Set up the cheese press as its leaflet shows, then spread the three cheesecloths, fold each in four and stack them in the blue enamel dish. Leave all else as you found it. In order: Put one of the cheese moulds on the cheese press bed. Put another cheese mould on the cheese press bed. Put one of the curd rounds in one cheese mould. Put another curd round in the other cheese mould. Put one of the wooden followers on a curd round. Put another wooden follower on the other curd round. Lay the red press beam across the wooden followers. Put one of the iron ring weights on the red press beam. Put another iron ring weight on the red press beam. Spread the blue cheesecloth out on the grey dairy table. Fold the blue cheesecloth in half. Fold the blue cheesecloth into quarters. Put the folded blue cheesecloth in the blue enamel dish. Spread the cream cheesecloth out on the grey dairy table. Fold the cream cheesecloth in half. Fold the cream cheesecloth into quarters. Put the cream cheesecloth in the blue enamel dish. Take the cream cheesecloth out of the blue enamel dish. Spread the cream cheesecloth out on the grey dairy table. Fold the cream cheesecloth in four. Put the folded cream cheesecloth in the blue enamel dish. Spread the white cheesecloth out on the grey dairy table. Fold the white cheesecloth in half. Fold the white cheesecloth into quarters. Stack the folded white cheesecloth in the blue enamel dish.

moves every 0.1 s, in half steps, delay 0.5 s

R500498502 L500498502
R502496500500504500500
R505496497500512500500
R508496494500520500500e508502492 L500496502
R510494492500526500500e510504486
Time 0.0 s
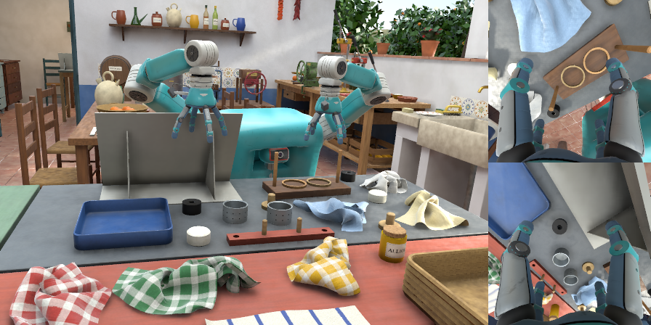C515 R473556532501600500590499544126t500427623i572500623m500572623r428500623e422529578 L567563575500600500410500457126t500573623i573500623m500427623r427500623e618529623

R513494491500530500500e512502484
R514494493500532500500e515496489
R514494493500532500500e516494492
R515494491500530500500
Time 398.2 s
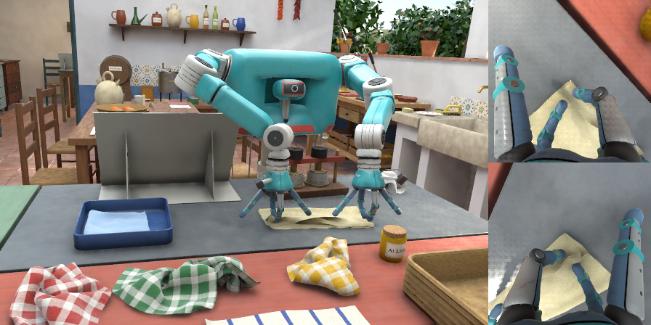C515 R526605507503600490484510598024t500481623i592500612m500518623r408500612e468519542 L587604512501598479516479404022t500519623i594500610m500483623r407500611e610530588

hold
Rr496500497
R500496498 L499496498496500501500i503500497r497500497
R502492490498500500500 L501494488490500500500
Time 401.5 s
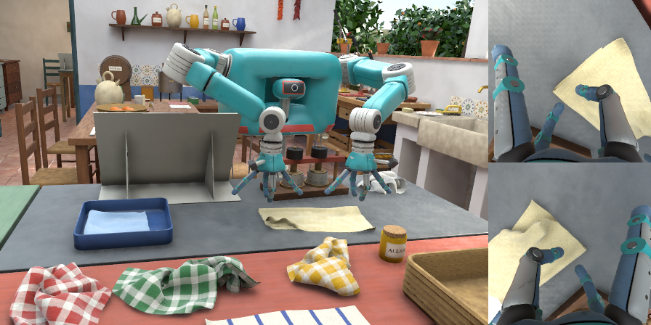C515 R521598525501600499484501599028t500479623i596500608m500521623r408500612e458512543 L585598534500600497515497401028t500521623i594500611m500479623r406500610e626519589

hold
R500504500 L498504500
R500512498 L498512500500502500500
R499520496 L498520500
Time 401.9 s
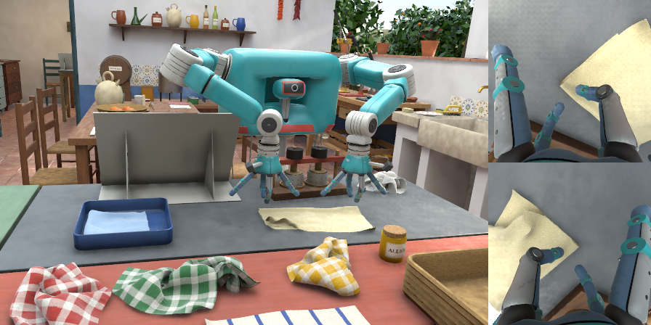C515 R520599528500600500485500599028t500479623i596500608m500521623r408500612e458512544 L584599537500600500515500401028t500521623i594500611m500479623r406500610e626519589

R499524496 L498524500500502500500
R499524498 L498524500500502500500
R498522500 L500522502
R500516502 L500516502
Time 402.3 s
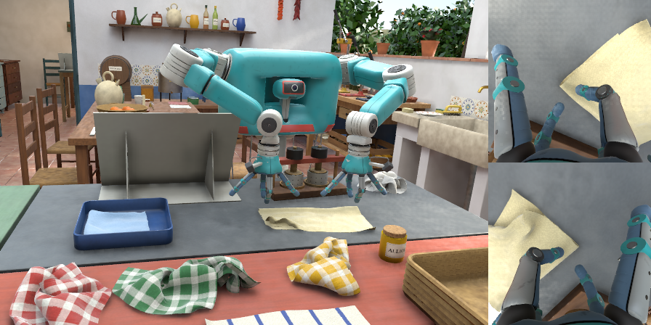C515 R520600528500600500485500599028t500479623i596500608m500521623r408500612e458513543 L584600537500600500515500401028t500521623i594500611m500479623r406500610e626521589

R500512502 L500510502
L500504502
hold
hold
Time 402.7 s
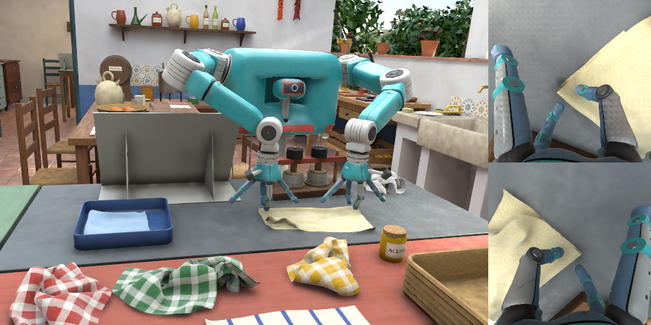C515 R520606527500600501485499599028t500479623i596500608m500521623r408500612e459517543 L583606536500600500513500401028t500521623i594500611m500479623r406500610e624524589

Rt500503501m500496500 Lt500496500m500503500r498500498
Rt500504500m500495500 Lt500495500m500504500
Rt500504500m500495500
Rt500505500m500495500 Lt500495500m500504500
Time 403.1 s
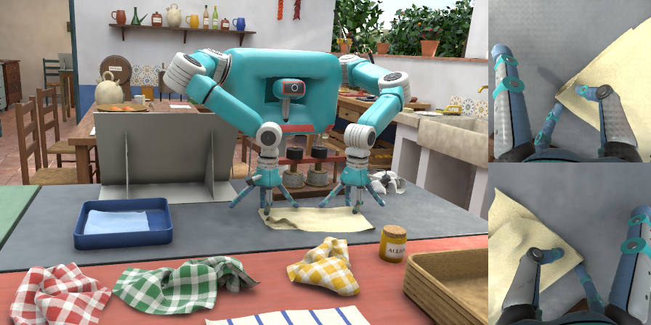C515 R520608526500600500485500599027t500480623i596500608m500521623r408500612e460518543 L583608536500600500513500401028t500521623i594500611m500479623r406500610e623526589

Rm500494500 Lt500495500m500504500
Rt500504501m500494500 Lm500504500
Rt500505500m500493499 Lt500495500m500505500
Rt500505500m500493499 Lt500495500m500505500
Rt500506499m500493499 Lm500505500
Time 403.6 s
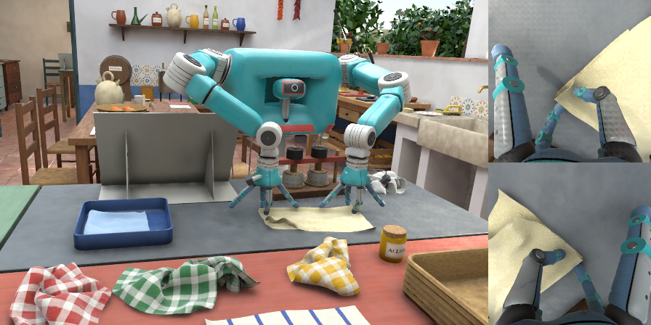C515 R520608526500600500485500599019t500484623i596500608m500516623r408500612e460518543 L583608536500600500513500401020t500516623i594500611m500482623r406500611e623526589

Rt500505500 Lt500495500m500505500
Rt500505500m500494499 Lt500495500m500506500
Rt500505500m500492501 Lt500495500m500506500
Rt500502499m500492501 Lt500494500m500507499
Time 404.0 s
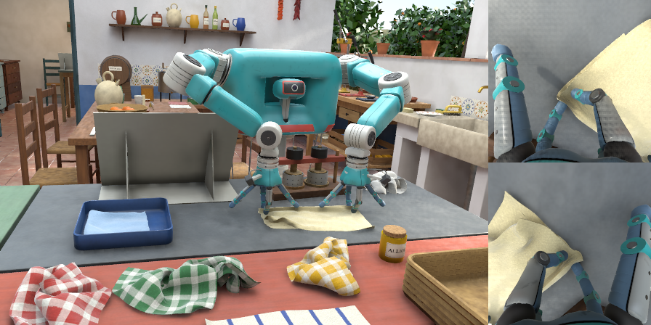C515 R520608526500600500485500599009t500489623i596500608m500511624r408500612e460518543 L583608536500600500513500401011t500511623i594500611m500486623r406500611e623526589

Rt500508496i499500500m500486495 Lt500493499m500505499
Rt500521487i496500504m500473478r498500498 Lt500492495i502500498m500513493r498500498
Rt500531476i495500504m500463459r501500501 Lt500480486i499500500m500530479r501500500
Rt500533472i495500504m500460453r503500503 Lt500471475i497500502m500542462r503500502
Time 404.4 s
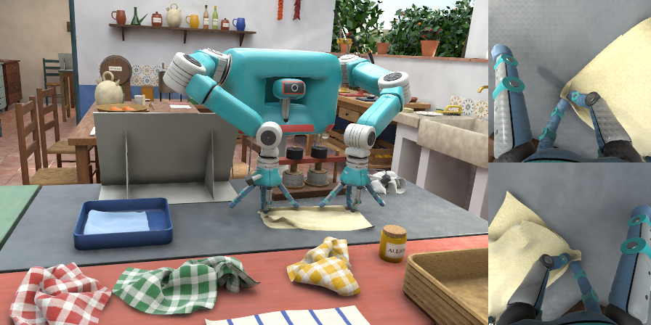C515 R520608526501600500485500599001t500494624i596500608m500508625r408500612e460518543 L583608536500600500513500401003t500506624i594500611m500490624r406500611e623525589

Rt500531473i494500505m500458454r504500503 Lt500469473i495500504m500543457r504500504
Rt500530474i495500504r504500503 Li496500503r504500503
Ri497500502r504500503 Li497500502r503500502
Rr504500502 Li498500501r503500502
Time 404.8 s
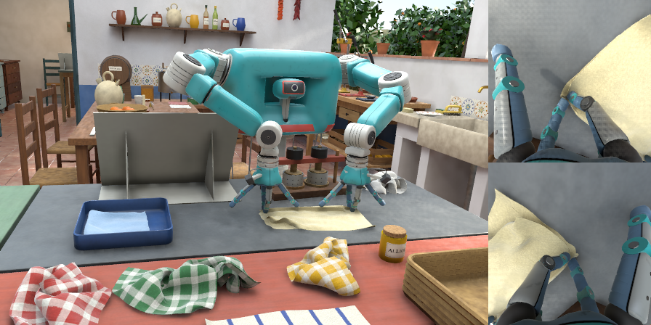C515 R520608527500600500485500599000t500494624i595500610m500506626r408500613e460518543 L583608536500600500513500401000t500504624i594500611m500491625r406500611e623525589

Ri498500501r502500502 Lr504500503
Ri498500501 Li501500499r504500503
R498502501i497500502r504500502 Lr503500502
R498494501i496500502r504500502 L500492500r501500500
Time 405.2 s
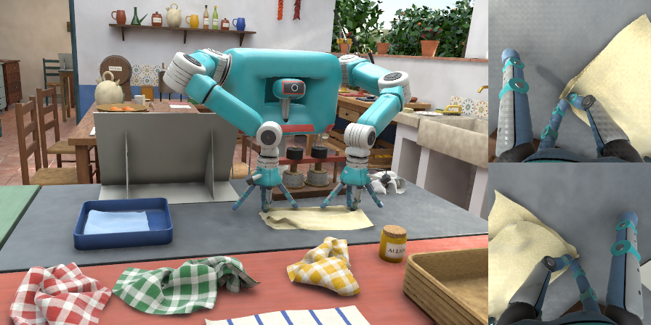C515 R520608527500600500485500599000t500496623i587500616m500507626r412500616e460518543 L583608536500600500513500401000t500503624i586500616m500491625r412500615e623525589

R498484501 L500482500500498500500r499500499
R500470500r504500502 L500470500
R502462500i497500501r504500502e500472500 L502464500500496500500
R503462497i497500502 L502462499
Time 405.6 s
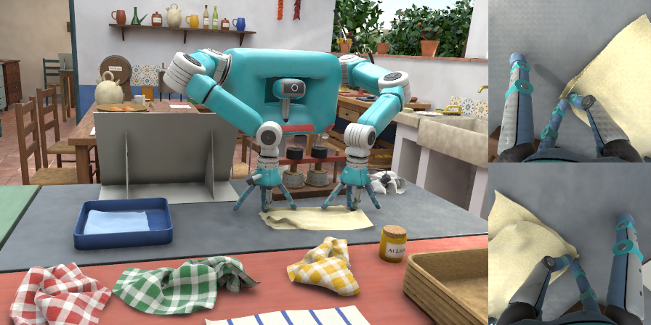C515 R520608527500600500485500599000t500496623i584500618m500507626r415500617e460518543 L583608536500600500513500401000t500503624i581500620m500491625r416500618e623525589

R503468495500498500500i496500502r503500501 L502466499500498500500
R503476495 L502476499500498500500
R503480497i499500500r502500501 L502480499
Ri499500500
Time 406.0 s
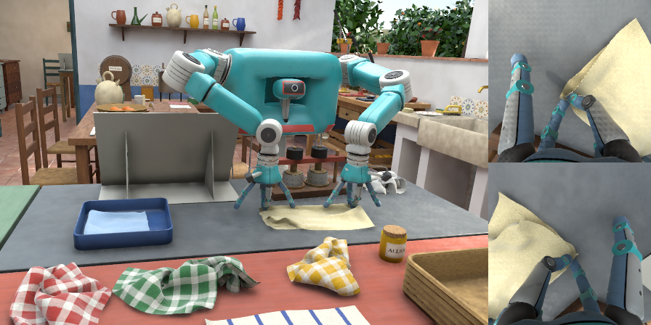C515 R520604526500600501485500599000t500496623i580500620m500507626r420500620e459514543 L583604536499600500514500401000t500503624i581500620m500491625r419500620e625522589

R500494500i499500500 L500494502
hold
hold
R502486499500498500500 L500486498498498500500
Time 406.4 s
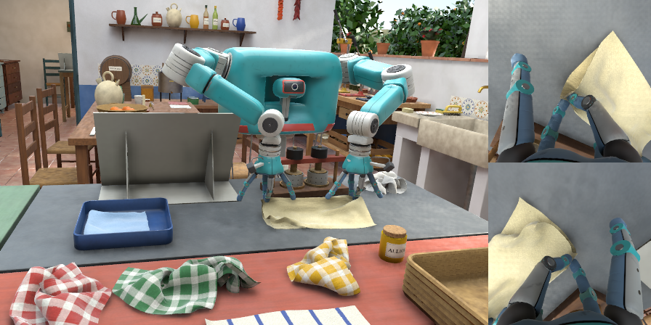C515 R521598525500600501484500599000t500496623i576500622m500507626r424500621e459511543 L584598535500600500516500401000t500503624i581500620m500491625r419500620e626519589

R504472493 L503472495
R506458485498498500500 L507458489496498499500
R509450482498496500500 L507452487494498499500
R511446480 L508446485494496499500
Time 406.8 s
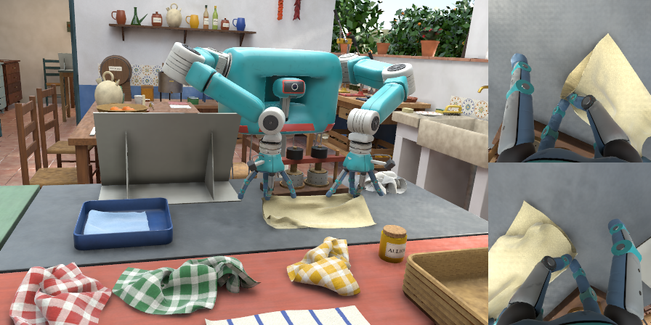C515 R521597525500600501484499599000t500496623i575500622m500507626r424500622e459511543 L584597535500600500516500401000t500503624i581500620m500491625r419500620e626519589

R511446480498498500500 L507448487496496501500
R509446480498498500500 L508448485496496501500
R510446478498496500500 L510448484496498501500
R511450474 L511448480494498499500
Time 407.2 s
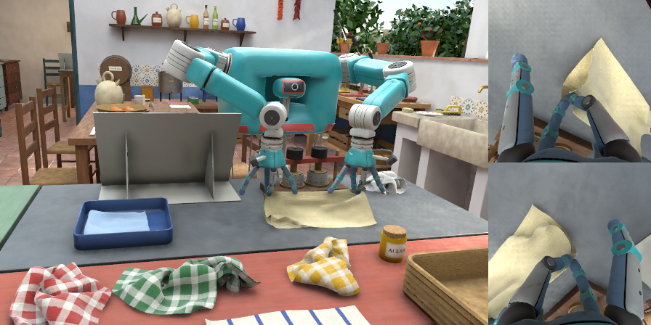C515 R522591522500600500483500598000t500496623i575500622m500507626r424500622e459507543 L585591533500600498518498402000t500503624i581500620m500492625r419500620e627514589

R512454470498496501500 L512452476492496498500
R515458465 L513456472492496500500
R516462461496498499500 L516460469490498500500m500543456
R515466456494498499500 L515466463488500499500t500472475
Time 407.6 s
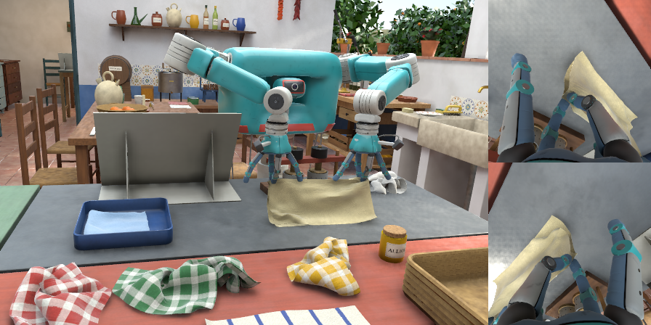C515 R525580518501600499480501598000t500496623i575500622m500507626r425500622e460503544 L587580530500600494520494402000t500503624i581500620m500492624r419500620e628508590

R513472456492498498500 L514470460488500499500
R512478458 L511476462490498500500
R511480462494500499500 L511480466490498500500
R510484469 L509484473492500498500
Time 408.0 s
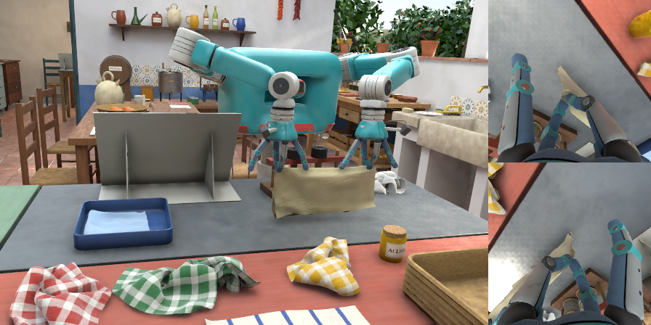C515 R527571510500600498478502598000t500496623i575500622m500507626r425500622e465500544 L589571524500599489522489403000t500501622i581500620m500491625r419500620e627504590

R507488479496500499500 L506486483494500499500
R502492490 L502492492
hold
hold
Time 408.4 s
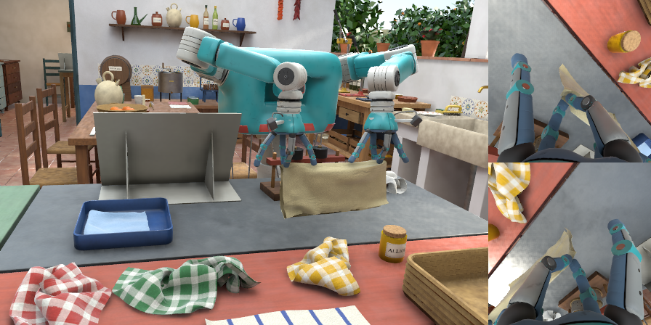C515 R530566501502600494477506597000t500496623i575500622m500507626r425500622e470500543 L592566515501598481523481405000t500501622i581500620m500491625r419500620e624504589

hold
hold
hold
hold
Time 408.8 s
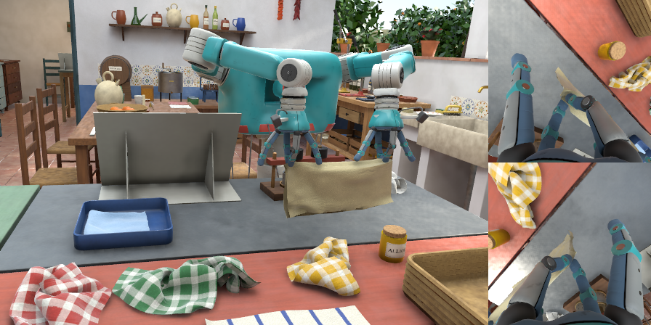C515 R532564497502600492477508597000t500496623i575500622m500507626r425500622e472500543 L594564511501597478523478405000t500501622i581500620m500491625r419500620e623504589

hold
hold
hold
hold
